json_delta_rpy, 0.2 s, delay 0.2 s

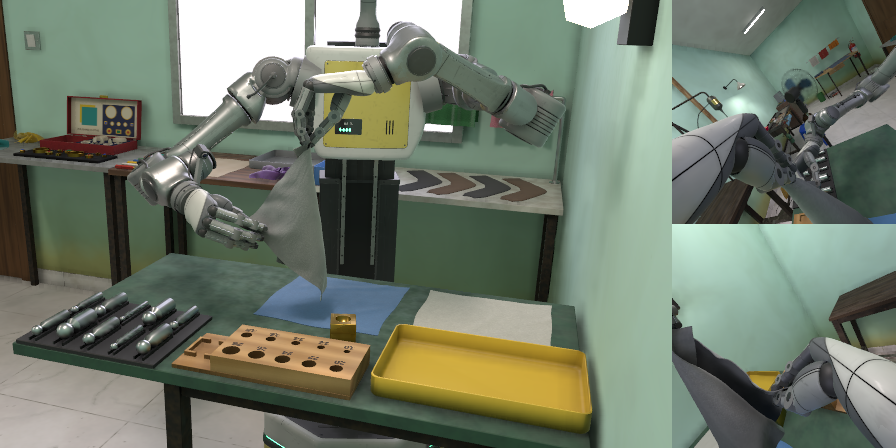R 656 -226 962, 7 92 -38, 100 -6 2, 0, tips 17 43 135, 26 55 136, 6 52 135, -11 51 132. L 634 -139 1131, -1 -39 -92, 1 92 -39, 0, tips 17 -42 135, 25 -50 134, 7 -53 137, -11 -52 132. Base. Camera 1780 -116 1303, -96 3 -28, 2 100 2

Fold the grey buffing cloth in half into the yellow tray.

{"right": {"position": {"x": -2.9, "y": -15.5, "z": 5.3}, "rotation": {"roll": -5.1, "pitch": -0.4, "yaw": -1.2}}, "left": {"position": {"x": 2.9, "y": -2.7, "z": -4.9}, "rotation": {"roll": 0.7, "pitch": 0.1, "yaw": 6.6}}}
